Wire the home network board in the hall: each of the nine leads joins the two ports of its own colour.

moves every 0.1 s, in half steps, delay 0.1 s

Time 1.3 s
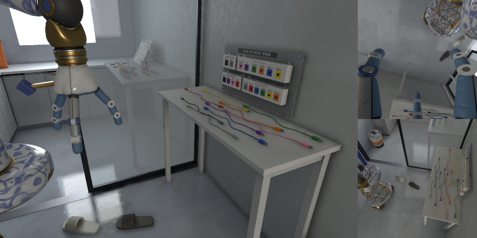C523 R448555365500600500480500598142t500418647i571541647m429541647e371478386

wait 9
R500498500500502500500
R499496502498510499500t500506500i495497500m505497500
R498490507497524495500t500512500i490494500m510494500
R496482516496544493500t500511500i490494500m510494500
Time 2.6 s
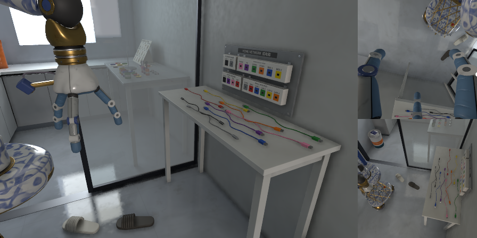C523 R448555366501600499485501599141t500422647i568539647m432539647e370478386

R493474520496562491500t500509499i491495499m509495499
R491470523495572489500t500506500i491495500m509495500
R491468523497576488500t500505500i490495500m510495500
R492468525499576488500t500506500i490494500m510494500
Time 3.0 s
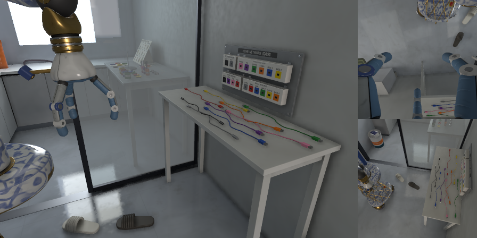C523 R447549370507600494531503595114t500434647i555532647m445532647e364477388

R494470524500576485500t500507500i490494500m510494500
R492468525502578483500t500508500i490494500m510494500
R491468523502578483500t500508500i490494500m510494500
R492468525504576483500t500508500i490494496m510494496
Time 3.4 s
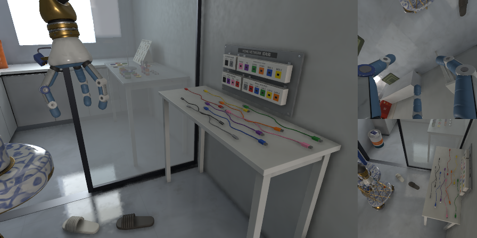C523 R445542375513599489577497563090t500442647i544525647m456525647e357476390

R494470524506576482500t500508500i490494491m510494491
R491470523507576480500t500509500i490494488m510494488
R491470523507576478500t500510498i490494490m510494490
R492468525509576477500t500512493i490494494m510495494
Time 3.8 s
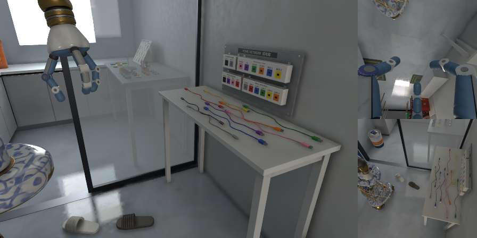C523 R444536379519597484598483512063t500452647i530517637m470517637e351475391

R494468524511574477500t500512489i491495497m509495497
R493468522511574477500t500512488i492496499m508495499
R491468523512574474500t500510492i490494499m510494499
R492470525514572474500t500508496i495497500m505497500
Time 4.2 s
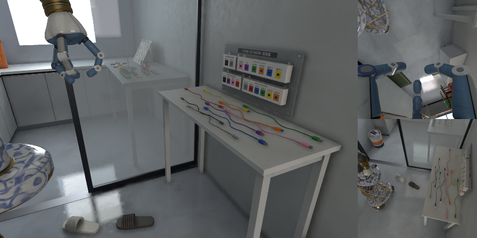C523 R442529384525594478585468458036t500468635i520512633m480511633e346476392

R492470525514572474500t500506499i495497500m505497500
R494470524515572471500t500505500i496498500m504498500
R491468523517572469500t500505500i497498500
R491468523519570468500t500507500
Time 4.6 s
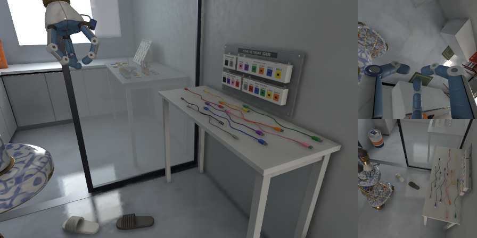C523 R441522390531591473544461419022t500476633i514508633m486508633e342476394

R491470523519568470500
R493474522518560473500t500505500
R494478518515552476500t500500499
R497484513510536483500t500502498i495498497m504498497
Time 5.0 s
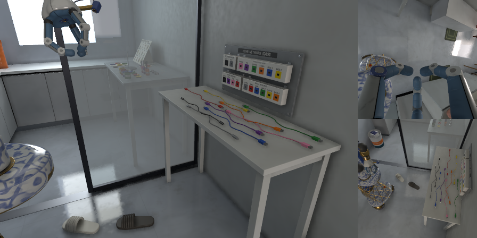C523 R439516394536588469494469405015t500482633i513507633m488507633e339476396

R498490507507524488500t500502500i500500499m499500500
R499494502504512493500t500502499i497499498m502499498
Rt500505498i495497496m505497496
R502498501500502500500t500501501i502501501m499501501
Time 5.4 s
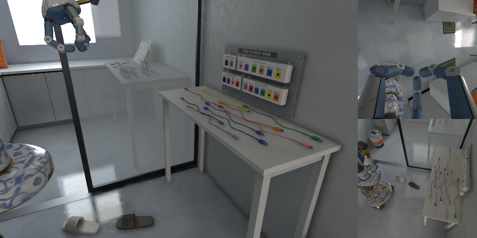C523 R439514395538587467477475406011t500484631i511506631m489506631e337477397

hold
R500500500500500500500t500499502
hold
hold
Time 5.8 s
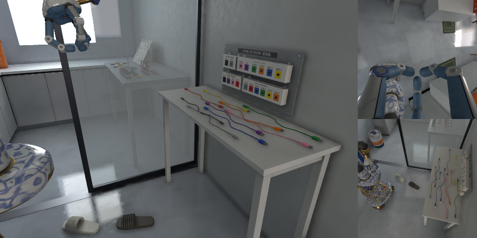C523 R439514396538587467476475406013t500485633i512507632m488507632e338477397

R500506500e499506502
R500516500e499516502
R500528500e500530500
R502538500e500540500
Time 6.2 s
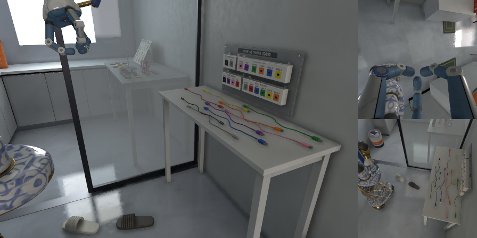C523 R439516396538587467476475406013t500485633i513507632m488507632e337478397

R502548500e498544500
R500552500e498544500
R500550500e498544500
R500546498e498544500
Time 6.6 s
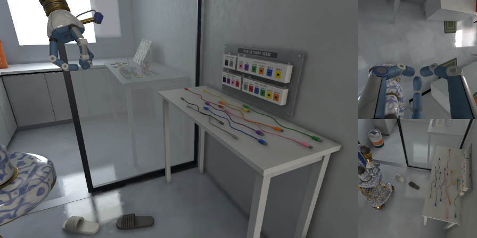C523 R439527396538587467476475406013t500485633i513507632m488507632e337487397

R500544498e500542500
R500540500e500542498
R500538500e500542500
R500540500e500542500
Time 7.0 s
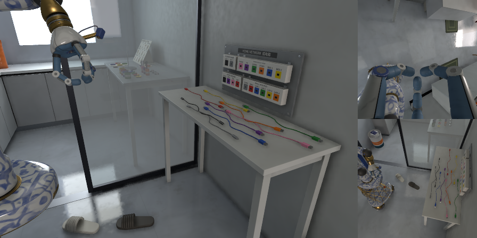C523 R439536396538587467476475406013t500485633i513507632m488507632e337496397

R500542500e500542500
R500544500e500542500
R500542500e500542500
R500538500e500542500
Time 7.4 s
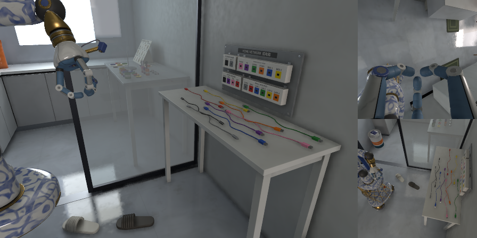C523 R439545396538587467476475406013t500485633i513507632m488507632e337505397

R500538500e500542500
R500542500e500542500
R500542500e500542500
R500538500e500542500
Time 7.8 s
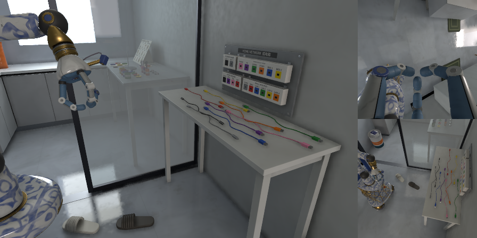C523 R439554396538587467476475406013t500485633i513507632m488507632e337514397

R500532500e502542500
R500520500e502532500
R500508500
hold
